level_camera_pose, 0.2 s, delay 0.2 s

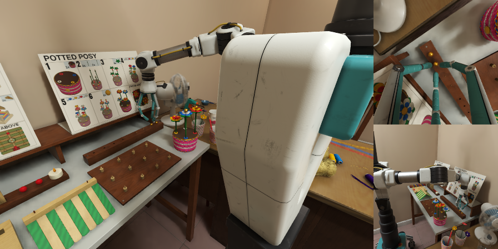R -175 387 817, 0 100 0, -14 0 -99, 23, tips 0 -18 199, 16 9 200, -15 9 199. Base. Camera 459, 2 45 89, 100 -4 0
R456597454500600500486500401023t500500500i500500500m500500500 B500500500

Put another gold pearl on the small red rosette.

R456598454500600501486500401023
